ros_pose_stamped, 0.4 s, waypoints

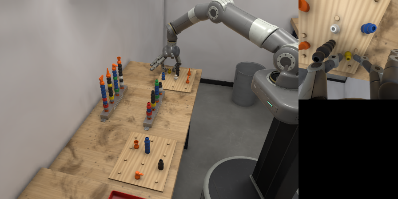R 419 -635 31, 5 0 -100, 99 -14 5, 30, tips 0 -28 176, 30 122 159, 0 25 178, -30 123 158. Base. Camera 708 776 840, -8 -80 -60, -99 12 -2
pose: {position: {x: 0.4194, y: -0.6351, z: 0.0308}, orientation: {x: 0.756, y: 0.654, z: 0.016, w: 0.016}}
gripper: {position: 0.0297}
thumb: {thumb_x: 0.0000, thumb_y: -0.0278, thumb_z: 0.1756}
index: {index_x: 0.0303, index_y: 0.1224, index_z: 0.1591}
middle: {middle_x: 0.0000, middle_y: 0.0252, middle_z: 0.1779}
ring: {ring_x: -0.0303, ring_y: 0.1232, ring_z: 0.1584}
base: {forward: 0.0000, left: 0.0000, turn_left: 0.000}

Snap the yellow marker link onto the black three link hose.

pose: {position: {x: 0.4194, y: -0.6351, z: 0.0288}, orientation: {x: 0.758, y: 0.652, z: 0.016, w: 0.018}}
gripper: {position: 0.0214}
thumb: {thumb_x: 0.0000, thumb_y: -0.0238, thumb_z: 0.1756}
index: {index_x: 0.0303, index_y: 0.1254, index_z: 0.1562}
middle: {middle_x: 0.0000, middle_y: 0.0202, middle_z: 0.1779}
ring: {ring_x: -0.0303, ring_y: 0.1252, ring_z: 0.1565}
base: {forward: 0.0001, left: 0.0000, turn_left: 0.000}
